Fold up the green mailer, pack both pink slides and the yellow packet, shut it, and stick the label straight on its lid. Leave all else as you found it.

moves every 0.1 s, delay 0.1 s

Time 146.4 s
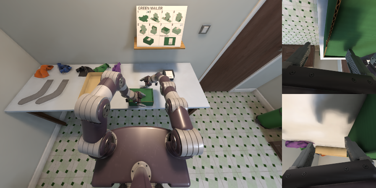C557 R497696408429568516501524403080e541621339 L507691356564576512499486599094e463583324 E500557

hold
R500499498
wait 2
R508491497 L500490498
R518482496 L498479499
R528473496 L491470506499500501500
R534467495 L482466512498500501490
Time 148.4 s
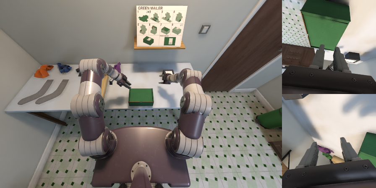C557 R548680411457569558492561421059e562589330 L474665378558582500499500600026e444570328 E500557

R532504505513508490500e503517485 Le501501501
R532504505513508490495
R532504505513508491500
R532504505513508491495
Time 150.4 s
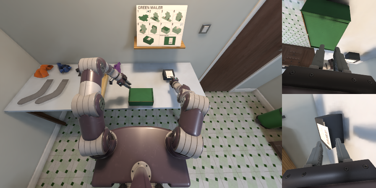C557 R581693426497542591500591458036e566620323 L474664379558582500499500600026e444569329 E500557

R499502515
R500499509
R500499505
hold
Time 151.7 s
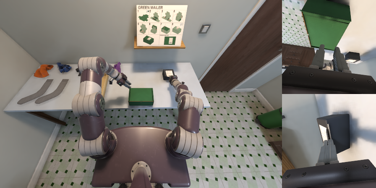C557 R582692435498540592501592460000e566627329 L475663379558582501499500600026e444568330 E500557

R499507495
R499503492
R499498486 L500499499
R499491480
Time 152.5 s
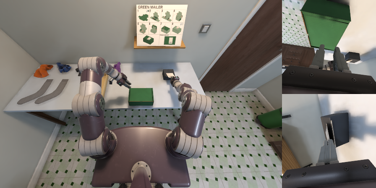C557 R581684423498539592501592461000e566615323 L474663378558582500499500600026e444568329 E500557

R489477478505500500500
R471488476
R457495476502500500500
R452497476502500500500e475487491 Le500501500
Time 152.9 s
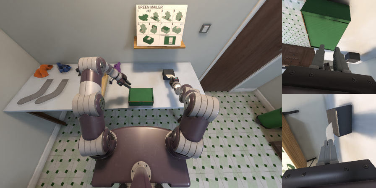C557 R573676414498534594500594466000e562605316 L474663379558582500499500600026e444568329 E500557

R452498475502500500500e477483499 Le500501499
R453498475502500500500
R454498475502500500500
R453498475502499500500
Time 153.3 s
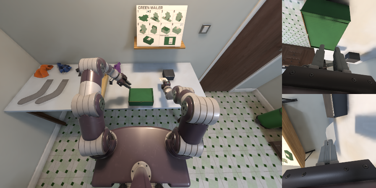C557 R553676403499532595500595468000e551599312 L474664379558582500499500600026e444569329 E500557

R453498475502499501500
R453497476502500501500
R453497476502500500500
R454498475502500500500
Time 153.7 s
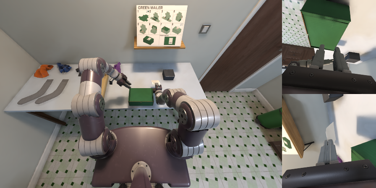C557 R533675393499529596500596471000e539596308 L475664379558582500499500600026e444569329 E500557

R454498475502500500500
R454498475502500500500
R454498475502500500500
R454498476502500500500
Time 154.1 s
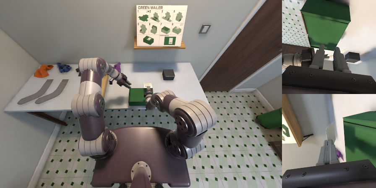C557 R513675382500527596500596473000e526595303 L475664379558582500499500600026e444569329 E500557

R459498478502500500500
R469498483
R481499489
hold
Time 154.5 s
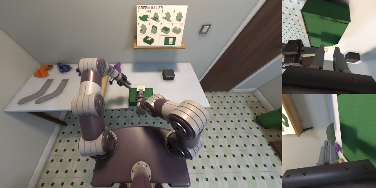C557 R499674375501525597500597475000e515596298 L475664379558582500499500600026e445569329 E500557

R499499499
hold
hold
hold
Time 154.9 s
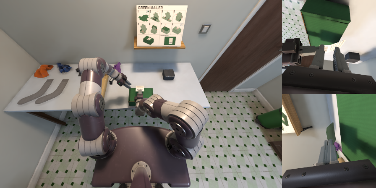C557 R496675374500525597500597475000e513596297 L475664379558582500499500600026e444569329 E500557

hold
R502499500
hold
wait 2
B496497500
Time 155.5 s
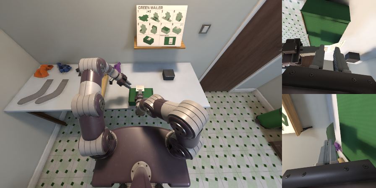C557 R497675374500525597500597475000e514596297 L475664379558582500499500600026e444569329 E500557

B487491501
R502498498501500501500 B478484502
B475481502
B481486501
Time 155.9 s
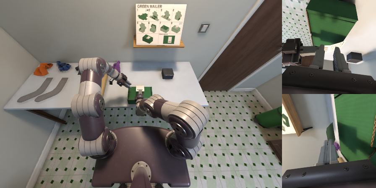C557 R498675373500524597500597476000e514596297 L475664378558582500499500600026e445569329 E500557

R500500500
hold
hold
hold
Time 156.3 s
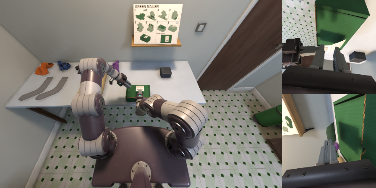C557 R497675374500524597499597476000e513597297 L474664379558582500499500600026e444570329 E500557

hold
hold
hold
hold
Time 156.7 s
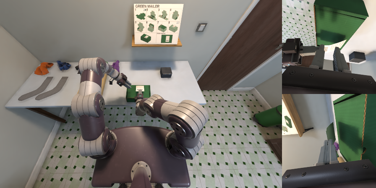C557 R497674374500524597499597476000e513597298 L474664379558582501499500600026e444569329 E500557

hold
hold
R501502497 L507502501
R502507496 L515505503
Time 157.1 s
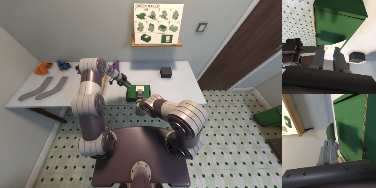C557 R497675374500524597500597476000e514597297 L475664379558582500499500600026e445569329 E500557

R503512495500501500500e493508507 L523509507
R504514495e489509510 L529512510
R503515495e490511509 L531514511
R501514496e492511507 L531514510e510511503
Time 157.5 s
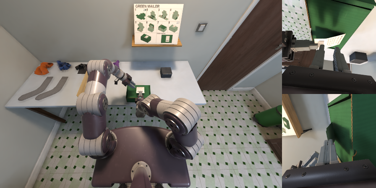C557 R498680372501524597499597476000e511600299 L485669383558582500500500600026e450574332 E500557

R500513496e493511506 L530514509e518518510
R500513495 L528517508
R500511496 L520525504
R500507498 L511528500501500500500
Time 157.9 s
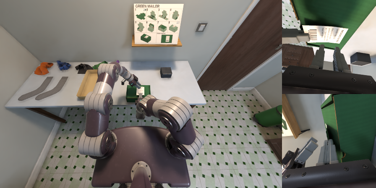C557 R498687371501524597500597476000e508605302 L497677387558582500500500600026e457582336 E500557

R500503498 L504522498
L501513498
L500509498500500500500
R501499499 L500508499
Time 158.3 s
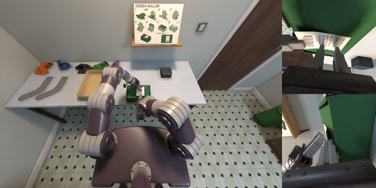C557 R497688370501524597499597476000e507607301 L499686386557582500500500600026e459590337 E500557

L500507499
L500506499
hold
hold
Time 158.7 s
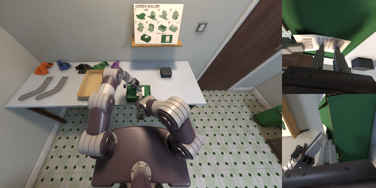C557 R498689371501525597500597475000e507607302 L499687387558582500500500600026e459592338 E500557

R501499500500500500500
hold
hold
hold
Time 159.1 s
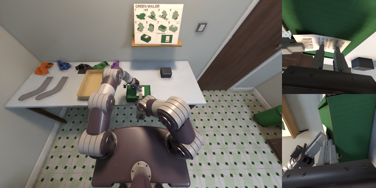C557 R498689371501525597500597475000e508607303 L499687387558582500500500600026e459593339 E500557

R501500500500500500500
hold
hold
hold
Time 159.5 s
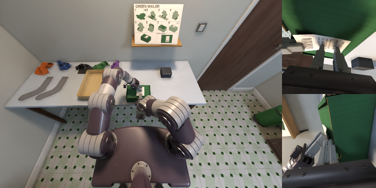C557 R498689371501525597500597475000e508607303 L499687387558582500500500600026e459593339 E500557

R501499500500500500510
R501499500500500500509
hold
hold
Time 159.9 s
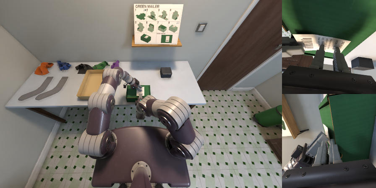C557 R498688372501525597500597475010e507607303 L499687387558582500500500600026e459593339 E500557

R501502498
R501500495500500500500
R501498491
R500498487500500500500
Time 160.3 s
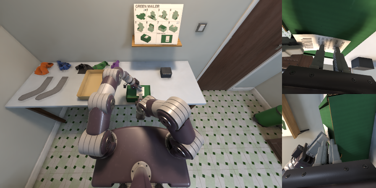C557 R498688370501524597500597476009e507607302 L499687387558582500500500600026e459592339 E500557

R500497485
R500495484
R505493484499499500500
R522489492496495501500
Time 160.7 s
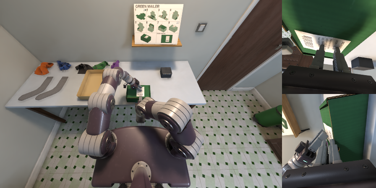C557 R498686364501525597500597475009e506605299 L499687387558582500500500600026e459592339 E500557

R539487500492492503515 L500503498
R547486502490490504500 L501500498
R548485502490490504513 L501495495
R546483503489491504500 L500492488
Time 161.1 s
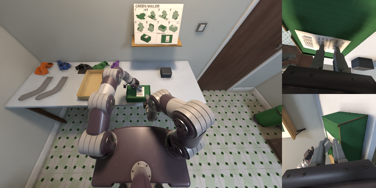C557 R511681363489534593500594465024e520593302 L499687387558582500500500600026e459592338 E500557

R544480505489492504511 L500491482
R543479507490492504500 L500494478
R543479509490493504509 L500499479
R543479511489493503500 L500505487
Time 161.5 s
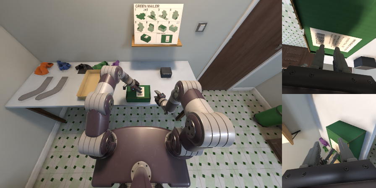C557 R533672365473549583498586449057e545578305 L499685379557582500500500600026e459585336 E500557

R541480511489493503514 L500509496
R534483509491494503500 L500509499
R524488506494496502500 L500506499
R511494503 L499503499
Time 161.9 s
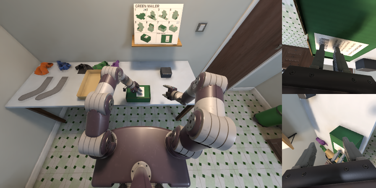C557 R549665369463559572500577437071e560567303 L499688377557582500500500600026e459586335 E500557

R502498501
hold
hold
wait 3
R498500500
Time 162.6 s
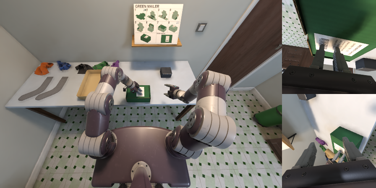C557 R551664370462559571500577436071e562566304 L499688378558582500500500600026e459587336 E500557

hold
hold
R499499499 L499501499
Re504495510 L499491499e500501499
L496479499
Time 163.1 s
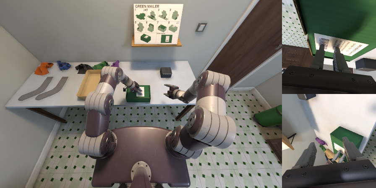C557 R551664370462559571500577436071e562566304 L499688378558582500500500600026e459587336 E500557

R500499499500500500500 L481471498502500501500
L464470495503500501507
R499498498 L452473495504500501500
L447479495504500501513
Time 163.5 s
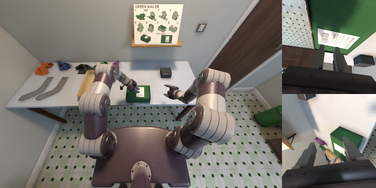C557 R551665369462560571500577436071e563565306 L493680376557582501500498600026e454578331 E500557

L447482496504500501500
L447482496504500502509
L446482496504500502500
L446482495504501502508
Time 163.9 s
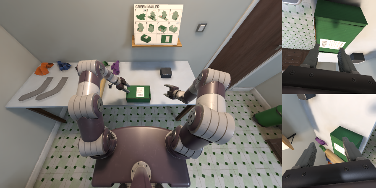C557 R551665370462560571500577436071e564565306 L468670375555583508499491600050e441570326 E500557

L446482495504501502500
L448483495503500501512
L458486496503500501500
L469490497
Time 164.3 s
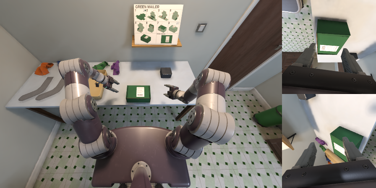C557 R551665370462560571500577436071e564565307 L445662374554583513500485599070e429565321 E500557

L483494498501500501500
hold
hold
R500499499
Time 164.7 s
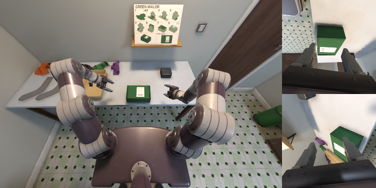C557 R551665370463560571500577436071e564565307 L437660373553583515500483598070e425564319 E500557

hold
hold
hold
hold
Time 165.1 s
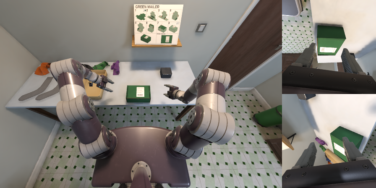C557 R551665370463560571500577436071e564565307 L437660373553584515500483599070e425564319 E500557

hold
hold
hold
hold
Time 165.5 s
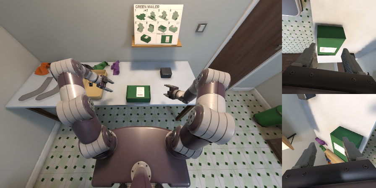C557 R551665370463560571500577436071e564565307 L437660373553584515500483599070e425564319 E500557

done
